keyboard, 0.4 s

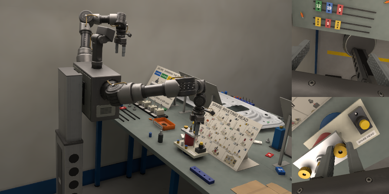R 361 818 1848, 0 100 0, 15 0 -99, 23. L -157 499 2482, 0 100 0, 47 0 -88, 110. Base. Camera 961, 2 32 95, 100 -7 0

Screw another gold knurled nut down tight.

R> e48 x5
